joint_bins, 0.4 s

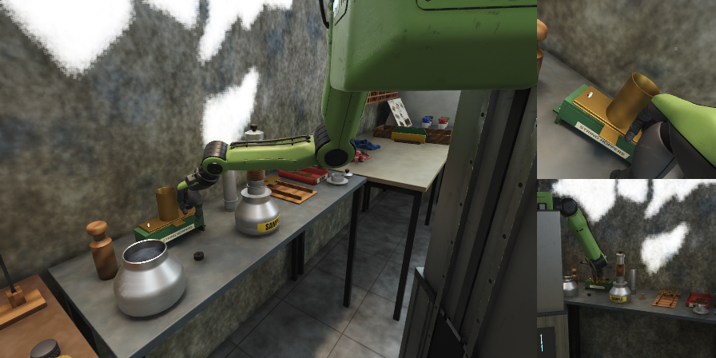R joints -5 28 93 -56 46, 464 -392 109, 6 -4 -100, 82 -57 8, 26, tips 15 19 124, 15 76 125, 7 44 74, -10 40 66. Torso joints 909. Base. Camera 179 321 480, 7 -94 -34, -100 -7 -2

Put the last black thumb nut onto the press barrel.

118 112 133 142 48 70 128 128 128 128 128 128 128 128 128 128 128 128 128 128 128 128
